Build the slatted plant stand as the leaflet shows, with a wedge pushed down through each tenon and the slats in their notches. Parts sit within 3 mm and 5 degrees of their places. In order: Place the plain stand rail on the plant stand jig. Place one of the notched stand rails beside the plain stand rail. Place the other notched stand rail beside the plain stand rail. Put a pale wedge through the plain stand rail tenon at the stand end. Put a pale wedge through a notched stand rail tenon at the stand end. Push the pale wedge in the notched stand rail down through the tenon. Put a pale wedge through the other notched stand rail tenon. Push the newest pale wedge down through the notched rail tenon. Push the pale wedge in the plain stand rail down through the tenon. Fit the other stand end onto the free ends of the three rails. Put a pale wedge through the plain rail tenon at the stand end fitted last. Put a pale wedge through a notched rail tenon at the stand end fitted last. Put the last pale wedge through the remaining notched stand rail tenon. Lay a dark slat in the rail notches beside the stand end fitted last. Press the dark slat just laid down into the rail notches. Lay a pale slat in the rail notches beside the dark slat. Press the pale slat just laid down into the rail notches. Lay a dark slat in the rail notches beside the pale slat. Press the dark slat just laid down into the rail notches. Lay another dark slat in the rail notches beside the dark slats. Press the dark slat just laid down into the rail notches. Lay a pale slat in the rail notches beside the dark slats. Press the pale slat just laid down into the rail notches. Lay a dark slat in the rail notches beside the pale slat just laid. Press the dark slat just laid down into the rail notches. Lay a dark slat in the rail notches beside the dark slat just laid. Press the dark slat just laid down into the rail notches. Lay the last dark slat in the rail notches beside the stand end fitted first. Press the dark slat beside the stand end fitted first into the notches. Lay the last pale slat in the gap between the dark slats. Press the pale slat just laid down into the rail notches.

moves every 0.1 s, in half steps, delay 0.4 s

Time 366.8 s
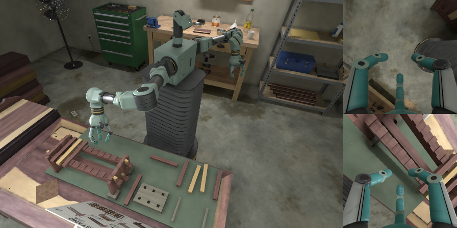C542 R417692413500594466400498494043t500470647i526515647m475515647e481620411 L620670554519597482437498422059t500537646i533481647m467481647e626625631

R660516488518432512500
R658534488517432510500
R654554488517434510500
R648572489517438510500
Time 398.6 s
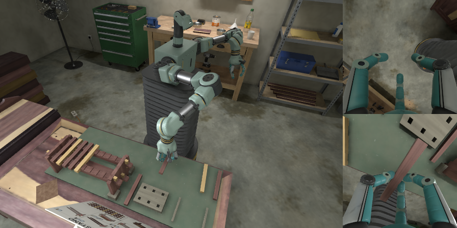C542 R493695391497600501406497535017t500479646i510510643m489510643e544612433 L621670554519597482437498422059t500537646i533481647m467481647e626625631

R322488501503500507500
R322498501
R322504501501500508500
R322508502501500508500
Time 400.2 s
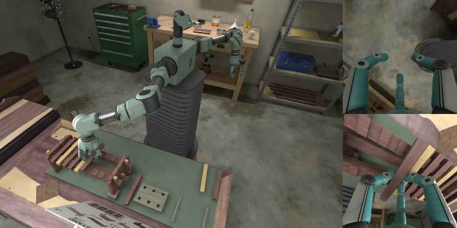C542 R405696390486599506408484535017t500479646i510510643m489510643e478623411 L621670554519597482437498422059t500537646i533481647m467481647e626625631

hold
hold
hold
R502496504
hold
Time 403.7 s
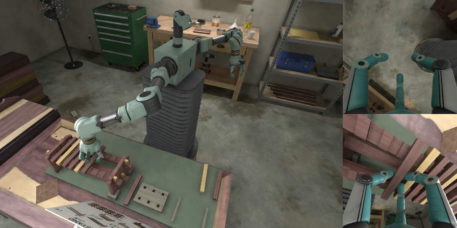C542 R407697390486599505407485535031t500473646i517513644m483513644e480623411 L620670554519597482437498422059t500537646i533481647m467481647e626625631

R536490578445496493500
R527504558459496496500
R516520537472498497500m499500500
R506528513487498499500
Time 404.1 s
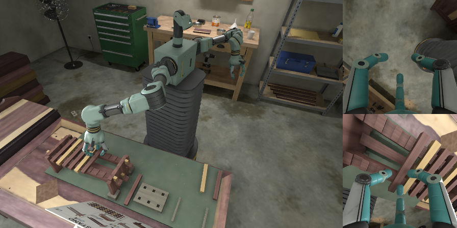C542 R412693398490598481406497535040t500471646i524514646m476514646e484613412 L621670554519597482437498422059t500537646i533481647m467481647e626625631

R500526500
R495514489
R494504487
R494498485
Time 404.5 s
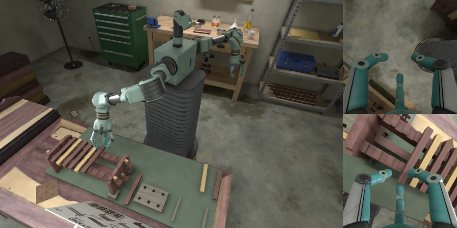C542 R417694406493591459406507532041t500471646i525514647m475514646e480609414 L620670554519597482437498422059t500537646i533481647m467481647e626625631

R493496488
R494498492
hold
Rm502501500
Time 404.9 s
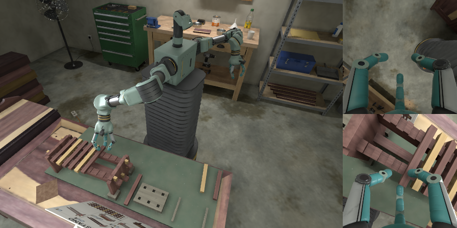C542 R416697404493590458406508532041t500471646i525514647m475514646e479610414 L620670554519597482437498422059t500537646i533481647m467481647e626625631

hold
Rm504501500
hold
Rm505501500
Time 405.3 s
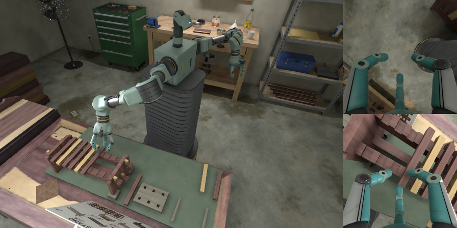C542 R416697403493590458406508532043t500471646i525514647m472514646e479610414 L621670554519597482437498422059t500537646i533481647m467481647e626625631

hold
Rm506501500
hold
Rm506501499
R499496503t500499500i501500500m506502499
R504490514
R511482519m506502499
R522468515
R543462503502500499500m500499500
R573458488506500498500m497498500
R606464478510500498500m496499500
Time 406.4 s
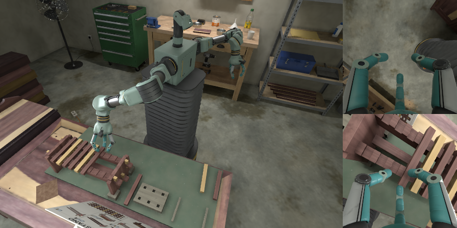C542 R416696404493590458406508532042t500470646i525514647m476516647e479609414 L620670554519597482437498422059t500537646i533481647m467481647e626625631

R637470469512500497500
R656478468514500498500
R666486466514500496500
R668492465514500498500
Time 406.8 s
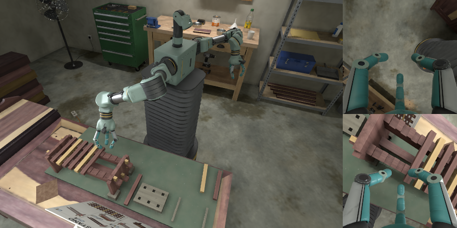C542 R424691404493591459406508532042t500470646i526514647m477515646e491604415 L620670554519597482437498422059t500537646i533481647m467481647e626625631

R668496465514500496500e652498565
R667498463514500496500e644504571
R668498465514500496500
R667498463516500497500
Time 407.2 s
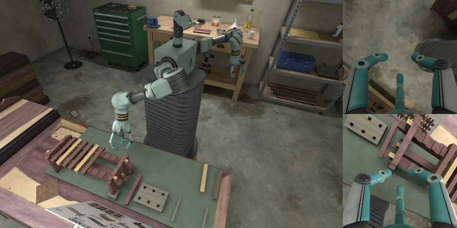C542 R449688398494594466406506533043t500470646i526514647m475515646e517600422 L621670554519597483437498422059t500537646i533481647m467481647e626625631

R667496463514498498500
R665500464514500496500
R665504464514500496500
R665516464514500496500
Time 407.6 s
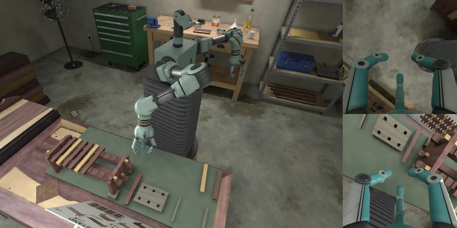C542 R477688392496596474406505534043t500470646i526514647m475515646e540600434 L621670554519597482437498422059t500537646i533481647m467481647e626625631

R663528463514500496500
R659544464514500496500
R655558466514500496500
R649572466514500496500
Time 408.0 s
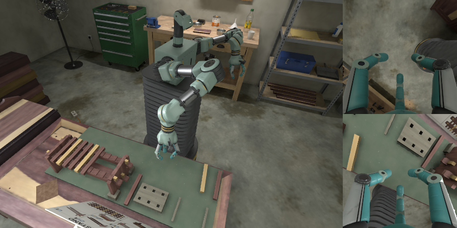C542 R505688386497598482406503534043t500470646i526514647m475515646e552603445 L621670554519597482437498422059t500537646i533481647m467481647e626625631

R645584468512502497500
R639588469511502495500
R631588470509502496500
R614580473509500496500
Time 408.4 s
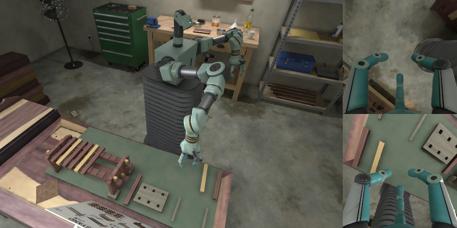C542 R532696381498599490406501533043t500470646i526514647m475515646e558612447 L621670554519597482437498422059t500537646i533481647m467481647e626625631

R590568481
R560554487505500496500
R532540493
R510526498
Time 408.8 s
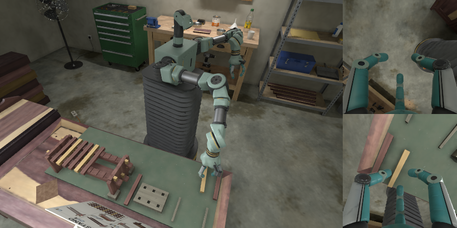C542 R555711376499600497406500534043t500470646i526514647m475515646e558627442 L621670554519597482437498422059t500537646i533481647m467481647e626625631

R500514500
hold
hold
hold
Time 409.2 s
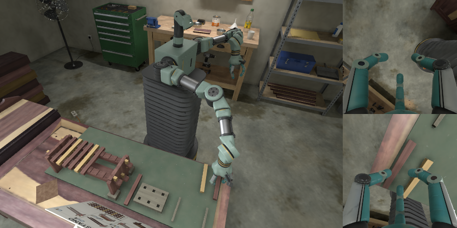C542 R566720373500600500406500534043t500470646i526514647m475515646e555636438 L621670554519597482437498422059t500537646i533481647m467481647e626625631

hold
hold
hold
R496498500
hold
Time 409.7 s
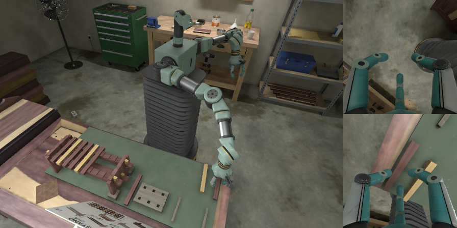C542 R566721373500600500406500534043t500470646i526514647m475515646e555637438 L621670554519597482437498422059t500537646i533481647m467481647e626625631

hold
R496496502
hold
R497496503
R497498503
R498510505
R499524509
R500536511
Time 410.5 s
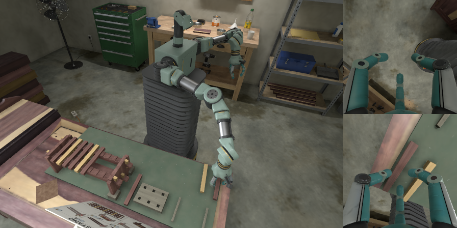C542 R566721373500600500406500534043t500470646i526514647m475515646e555637438 L621670554519597482437498422059t500537646i533481647m467481647e626625631

R499540509
R500534504e492528491
R497526503
R498514501
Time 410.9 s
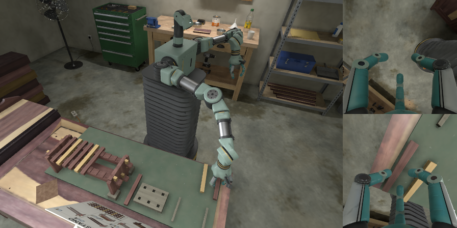C542 R566724374500600500406500534043t500470646i526514647m475515646e555639439 L621670554519597482437498422059t500537646i533481647m467481647e626625631

hold
hold
Rt500503500i497499500m502498500
Rt500511500i490494500m510494500
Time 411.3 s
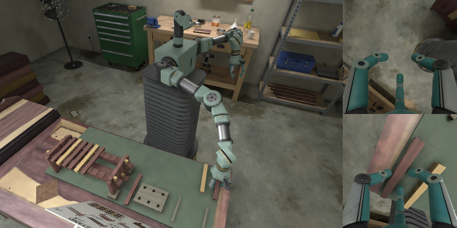C542 R566730374500600500406500534043t500470646i526514647m475515646e555642438 L621670554519597482437498422059t500537646i533481647m467481647e626625631

Rt500512500i489494500m510494500
Rt500508500i493496500
Rt500503498i496497498m503498498
R497498503501500502500t500506496i494494495m506495496
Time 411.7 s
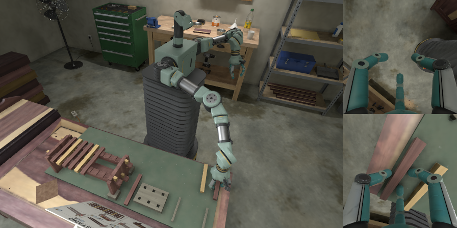C542 R566730374500600500406500534040t500472646i524514647m476514647e554642438 L621670554519597482437498422059t500537646i533481647m467481647e626625631

Rt500510494i491492493m508493494
Ri493493496m506493496
Rt500512495m504493497
Rt500511496i498493499m502493499
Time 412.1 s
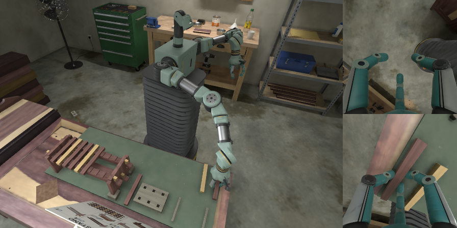C542 R566730374500600500406500534025t500478647i516510647m483511646e554642438 L621670554519597482437498422059t500537646i533481647m467481647e626625631

Ri499492498m501493499
hold
hold
R496478502i500492498m501492498
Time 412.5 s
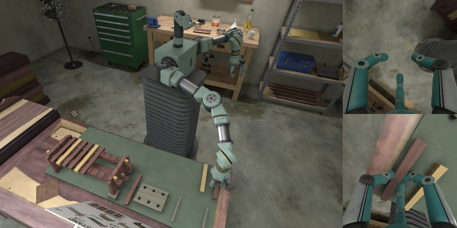C542 R566730374499600500406499534018t500478646i511509644m488510644e554642438 L621670554519597482437498422059t500537646i533481647m467481647e626625631

R492456501
R471428504
R444410507t500512495i501492499m499492499
R409398511501500502500
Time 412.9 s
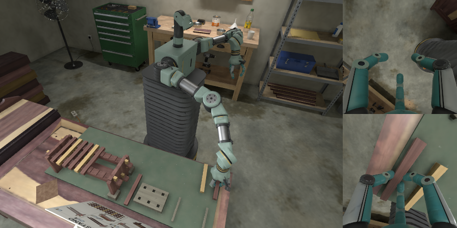C542 R566730374500600500406499534019t500478646i512509644m488509644e554642438 L621670554519597482437498422059t500537646i533481647m467481647e626625631

R386392512502500504500e494404507
R370392512
R366392512502500504500
R362396514502500506500
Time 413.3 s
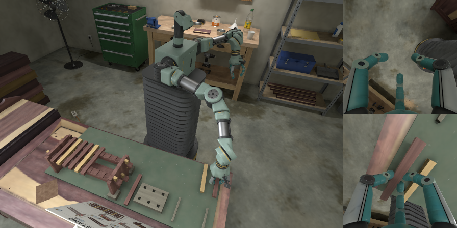C542 R561719375500600500406500534019t500477647i512508645m487508644e556631440 L621670554519597482437498422059t500537646i533481647m467481647e626625631

R358402513
R351416514502500506500e458438483
R345430514502500506500e450446474
R337450516t500513494
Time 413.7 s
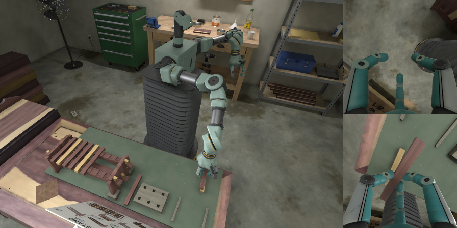C542 R540702376498600500406498534019t500477647i512508645m487508645e553615440 L621670554519597482437498422059t500537646i533481647m467481647e626625631

R332466515502502506500
R331482516502502506500
R330490514
R330496514502500506500e418502446
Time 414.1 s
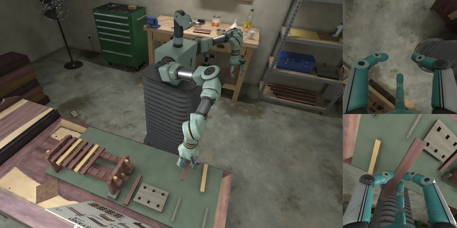C542 R516688379495600501406495534019t500477647i512508645m487508645e545605437 L621670554519597482437498422059t500537646i533481647m467481647e626625631

R328498515502500506500e409504446
R329498517501500506500e404506448
R329498517501500506500e398510450
R331498516501500506500
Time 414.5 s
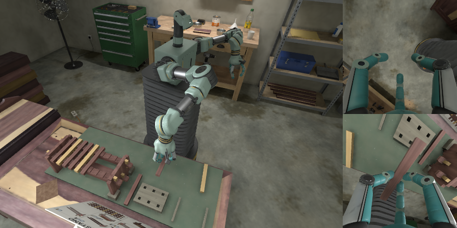C542 R488685381493600503406493535019t500477647i512508645m487508645e533604428 L621670554519597482437498422059t500537646i533481647m467481647e626625631

R331498516502500506500
R331502516502500506500
R331508518
R341516516500500504500
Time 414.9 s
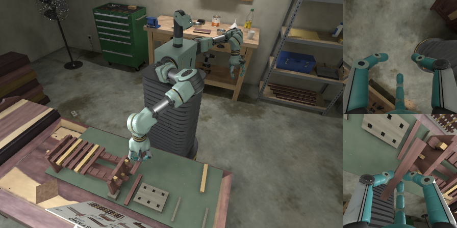C542 R460686383490599503407490535019t500477647i512508645m487508645e516605420 L620670554519597482437498422059t500537646i533481647m467481647e626625631

R358524515500500504500
R396534512500500504500
R432542510
R467540505
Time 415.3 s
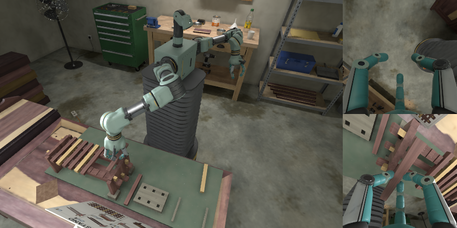C542 R432687385488599505407487534019t500477647i512508645m487508645e495609414 L620670554519597482437498422059t500537646i533481647m467481647e626625631

R486532504
hold
R499506503
hold
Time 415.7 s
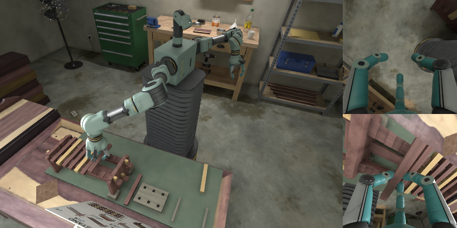C542 R415693387486599505407485534019t500477647i512508645m487508645e483615412 L620670554519597482437498422059t500537646i533481647m467481647e626625631

R499498503
hold
hold
hold
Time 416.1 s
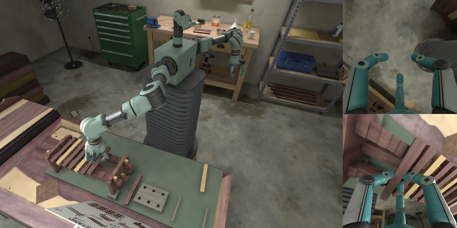C542 R414697387486599505407485534019t500477647i512508645m487508645e483617411 L620670554519597482437498422059t500537646i533481647m467481647e626625631

hold
R502496504e503496501
Re501492502
hold
R502496504
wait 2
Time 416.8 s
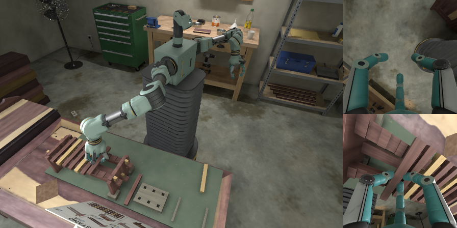C542 R414697387486599505407485534019t500477647i512508645m487508645e483616411 L620670554519597482437498422059t500537646i533481647m467481647e626625631

hold
hold
hold
hold
hold
